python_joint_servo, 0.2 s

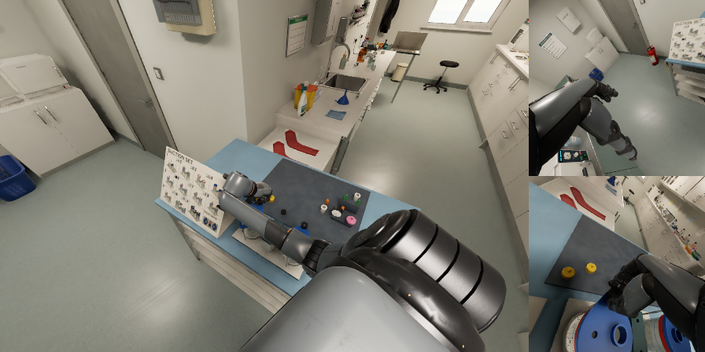R joints 12 13 -14 84 -20 -101 102, 525 -347 168, 1 0 -100, -1 -100 0, 19, tips 16 28 123, 25 64 125, 6 63 124, -13 41 57. L joints -24 71 65 127 90 -97 16, 372 482 600, 0 0 -100, -100 0 0, 96, tips 17 13 122, 29 -106 123, 6 -107 125, -18 -107 121. Torso joints 928. Base. Head -38 45. Camera 116 -49 825, 56 -44 -71, -62 -79 0
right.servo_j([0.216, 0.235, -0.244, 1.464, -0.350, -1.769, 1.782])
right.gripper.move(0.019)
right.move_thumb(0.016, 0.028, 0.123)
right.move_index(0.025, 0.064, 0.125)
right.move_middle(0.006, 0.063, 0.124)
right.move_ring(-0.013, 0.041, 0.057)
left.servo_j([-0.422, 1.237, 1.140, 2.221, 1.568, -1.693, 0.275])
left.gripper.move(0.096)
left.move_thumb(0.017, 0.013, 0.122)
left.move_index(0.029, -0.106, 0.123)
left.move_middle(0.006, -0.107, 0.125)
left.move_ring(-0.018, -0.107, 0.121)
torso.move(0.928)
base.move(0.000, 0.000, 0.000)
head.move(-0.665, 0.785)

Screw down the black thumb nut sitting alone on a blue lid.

right.servo_j([0.231, 0.231, -0.245, 1.450, -0.347, -1.797, 1.798])
right.gripper.move(0.004)
right.move_thumb(0.019, 0.041, 0.120)
right.move_index(0.024, 0.054, 0.122)
right.move_middle(0.006, 0.057, 0.122)
right.move_ring(-0.013, 0.043, 0.056)
left.servo_j([-0.422, 1.234, 1.144, 2.222, 1.570, -1.697, 0.274])
head.move(-0.663, 0.785)
